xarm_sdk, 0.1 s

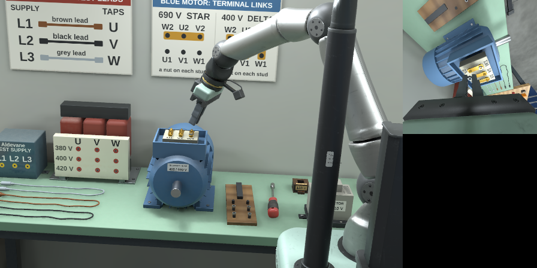R 440 452 266, 15 37 -92, -93 36 0, 9. Camera -1182 352 800, 94 5 -34, 6 -100 4
arm.set_servo_cartesian([440.4, 451.6, 265.6, -179.9, 23.5, -111.3])
arm.set_gripper_position(70)

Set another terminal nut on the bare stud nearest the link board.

arm.set_servo_cartesian([440.0, 455.7, 256.6, -179.9, 23.7, -111.3])
arm.set_gripper_position(0)
